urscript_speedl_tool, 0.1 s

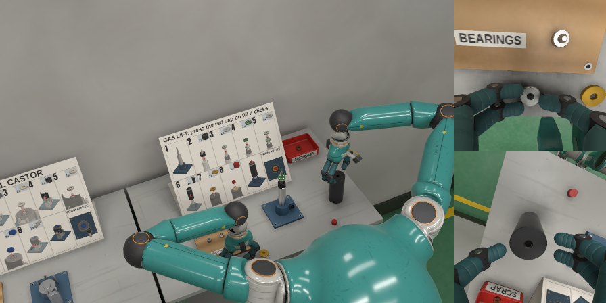R 264 1281 1228, 1 100 0, -69 1 -73, 57, tips 0 -38 136, 12 36 137, -12 36 137. L -73 1395 979, 0 100 -1, 93 0 36, 16, tips 0 18 129, 12 -16 131, -12 -14 130. Base. Camera 1404, -6 68 73, 100 8 0

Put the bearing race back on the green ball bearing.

speedl(in_tool([0.000, 0.000, 0.000, 0.00, 0.00, 0.00]), a=5) # right
rq_move(139) # right
set_thumb([0.000, 0.000, 0.000]) # right
set_index([0.000, 0.000, 0.000]) # right
set_middle([0.000, 0.000, 0.000]) # right
speedl(in_tool([0.049, 0.074, -0.131, 0.00, 0.00, 0.00]), a=5) # left
rq_move(252) # left
set_thumb([0.000, 0.000, 0.000]) # left
set_index([0.000, 0.000, 0.000]) # left
set_middle([0.000, 0.000, 0.000]) # left
set_base([0.000, 0.000, 0.00])
